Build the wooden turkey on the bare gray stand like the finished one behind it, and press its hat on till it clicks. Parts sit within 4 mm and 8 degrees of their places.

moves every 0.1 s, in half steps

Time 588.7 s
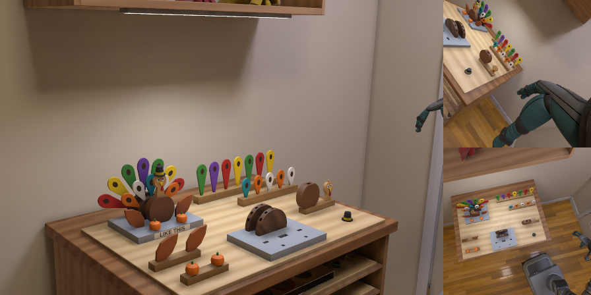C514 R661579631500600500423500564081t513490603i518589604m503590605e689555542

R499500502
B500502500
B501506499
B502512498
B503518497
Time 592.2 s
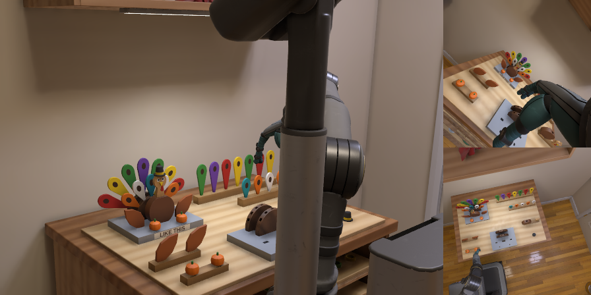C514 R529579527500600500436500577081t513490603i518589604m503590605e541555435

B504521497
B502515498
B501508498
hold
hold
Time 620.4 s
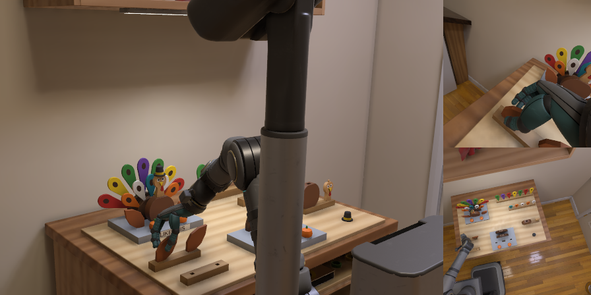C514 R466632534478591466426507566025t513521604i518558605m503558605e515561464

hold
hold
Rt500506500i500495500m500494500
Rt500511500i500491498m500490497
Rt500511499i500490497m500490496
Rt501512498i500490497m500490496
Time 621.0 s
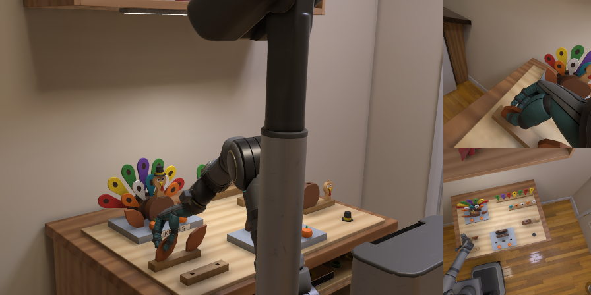C514 R466632534478591466426507566008t513529604i518550603m503550603e515561464

Rt502512498i500492498m500492497
Rt502514497i500493498m501492497
Rt502516495i499492497m501492496
Rt501519493
Ri499492497m500493496
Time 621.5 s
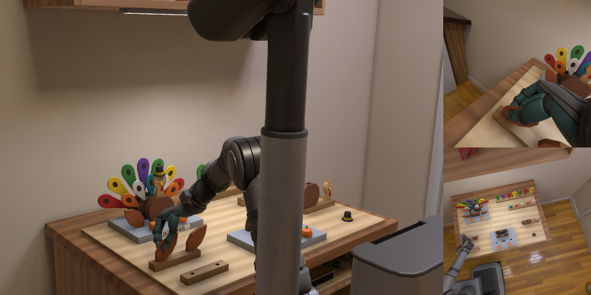C514 R466632534479591466426507566003t514531605i518547603m504546602e515561464

Rt500519493
Rt499519493
hold
hold
R500484500
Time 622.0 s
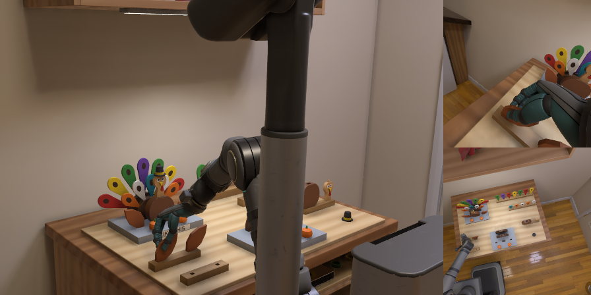C514 R466632534479591466426507566003t513532605i518548603m504546602e515561464

R502464501500502500500
R506438501500510500500
R516420499500524500500
R537406494501554498500
R556400489499584497500
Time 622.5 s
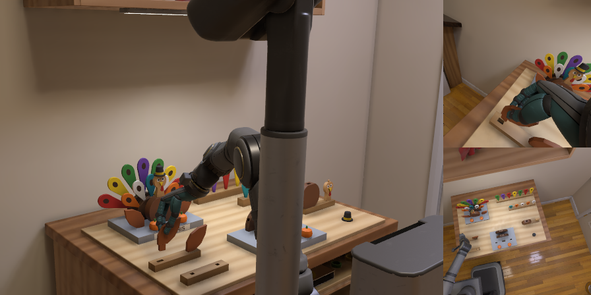C514 R468620534475592469435508576003t513532605i518548604m504546602e518558457

R578404485499606497500
R590412484501614498500
R601424488501616498500
R607432495501618498500
R613444505500618496500
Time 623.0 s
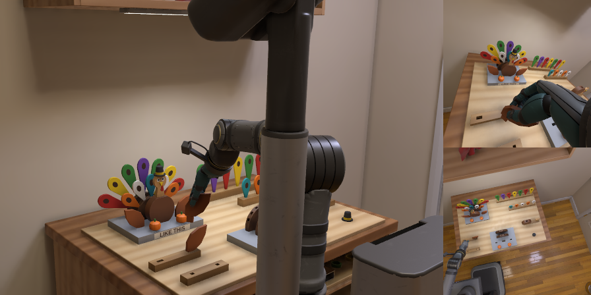C514 R486602531461592496510509599003t513532605i518548604m504546602e533554434

R613456517500618496500
R612470532500618496500
R609484546499618497500
R602502563496620498500
R594520574496620498500
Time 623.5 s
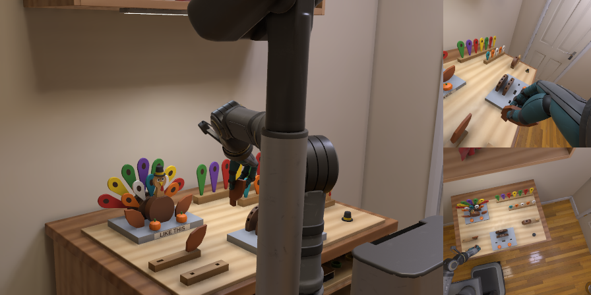C514 R510595539472592526582509556003t513532605i518548604m504546602e529554436

R582542581496620498500
R570560582496618498500
R555580576496618498500
R543594565498616499500
R529604549498606499500
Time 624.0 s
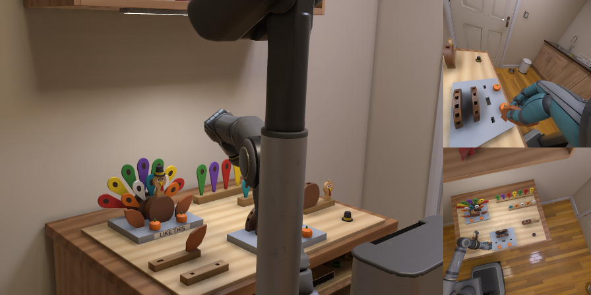C514 R526608556502594535595509472003t513532605i518548604m504546602e519563468

R518602534498590499500
R509586518500560500500
R504564509501534498500
R501536503
R500516500500504500500
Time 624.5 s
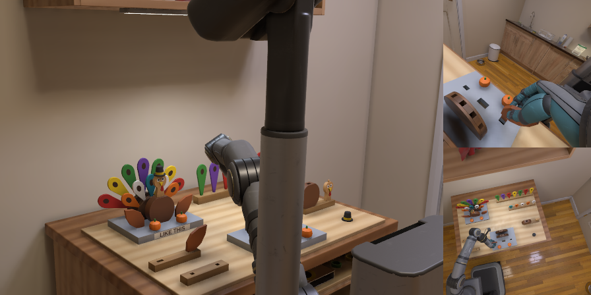C514 R529624560517594531575508434003t513532605i518548604m504546602e515576484

hold
R500500500
hold
hold
R500504500503498499500
R498508499504496497500
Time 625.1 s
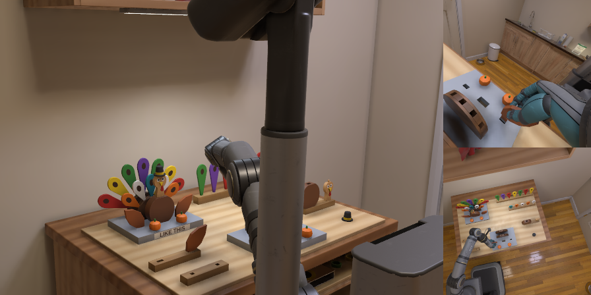C514 R529626560517593532574509434003t513532605i518548604m504546602e515576484

R498512499504496497500
R497514501
R499514502
R500514500
R500514500
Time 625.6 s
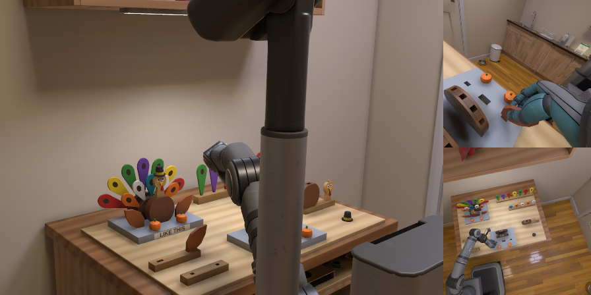C514 R528629560518593533576509435003t513532605i518548604m504546602e514576484

R500514500
R500514500
R500512500
hold
hold
